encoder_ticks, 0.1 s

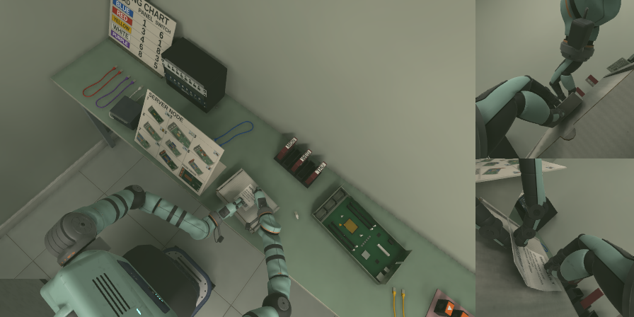R joints 58 33 -77 65 3 6 64, 592 -24 946, 34 41 -85, 54 65 53, 0, tips 11 39 103, 18 42 105, 4 41 105. L joints 38 19 -72 87 105 77 -101, 509 -13 958, 78 -12 -62, -61 9 -79, 0, tips 12 -35 104, 16 -47 104, 3 -47 104. Torso joints 369. Base. Camera 197 -113 2149, 35 19 -92, 67 -73 10
2712,2419,1172,2786,2083,2117,2775,0,11,39,103,18,42,105,4,41,105,2481,2264,1224,3038,3247,2920,902,0,12,-35,104,16,-47,104,3,-47,104,369,0,0,2048

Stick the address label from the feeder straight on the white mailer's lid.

2711,2411,1170,2771,2081,2125,2773,0,13,41,102,18,35,103,4,38,105,2482,2264,1224,3036,3249,2918,903,10,12,-27,104,16,-53,104,3,-52,104,369,0,0,2048
